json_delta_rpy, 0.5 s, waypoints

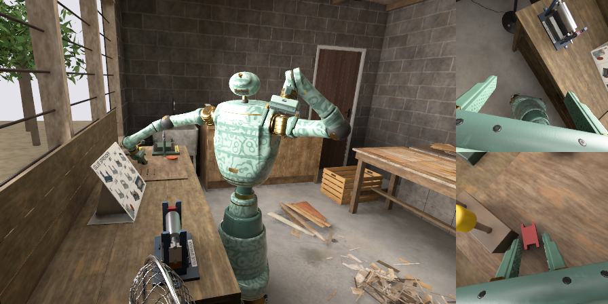R 199 -732 28, -58 -9 -81, -14 99 -1, 34. L 378 329 442, 40 -13 -91, 5 -99 16, 110. Base. Camera 1324 717 616, -81 -52 -27, -55 83 4

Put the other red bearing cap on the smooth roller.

{"right": {"position": {"x": 0.2, "y": -0.1, "z": 0.2}, "rotation": {"roll": 0.0, "pitch": -0.1, "yaw": 0.0}, "grip": 0.00}, "left": {"position": {"x": -0.2, "y": 0.2, "z": 0.0}}, "base": {"forward": 0.0, "left": -0.1, "turn_left": 0.0}}
